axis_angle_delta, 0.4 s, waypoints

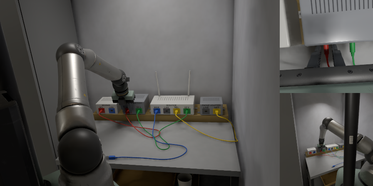R 509 511 72, 26 22 -94, 64 -77 0, 25. Base. Camera -162 -590 621, 54 77 -34, 80 -60 -10

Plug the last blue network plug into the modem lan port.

position: -1.9 -2.0 2.3; rotation: 0.34 -0.05 0.94 5.6
base: 0.0 0.0 0.0
